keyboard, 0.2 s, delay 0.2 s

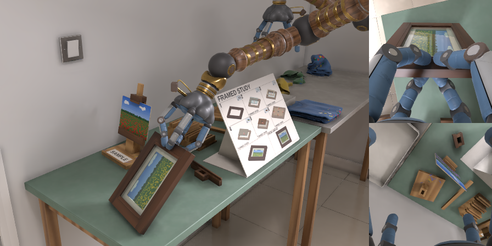R 414 302 1716, 0 100 0, -71 0 -70, 195, tips 0 -110 179, 109 0 179, 0 109 179, -109 0 179. L -38 469 993, -53 75 -39, -85 -47 26, 20, tips 0 20 174, 16 4 173, -5 -20 175, -20 -4 175. Base. Camera 1433, 0 37 93, 100 0 0

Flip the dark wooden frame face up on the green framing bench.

L> d17 f28 w11 k1 j2 x15 index 0 -2 0 middle 1 2 -2
